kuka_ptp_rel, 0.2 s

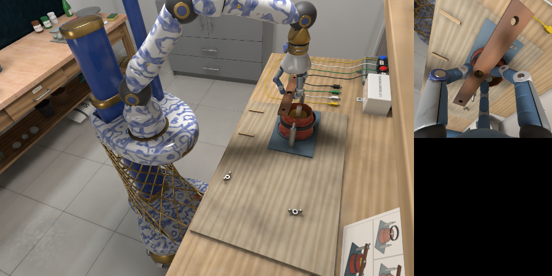R joints -41 33 0 75 0 72 21, 461 351 1011, 0 0 -100, 94 34 0, 34, tips 0 -29 147, 18 14 145, -18 14 144. Torso joints 506. Base. Camera 814 -357 1572, -54 46 -70, 73 68 -12

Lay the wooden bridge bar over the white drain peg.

PTP_REL {A1 1.37, A2 2.14, A3 0.05, A4 -3.12, A5 0.39, A6 1.26, A7 -1.46}
GRIP(18.8)
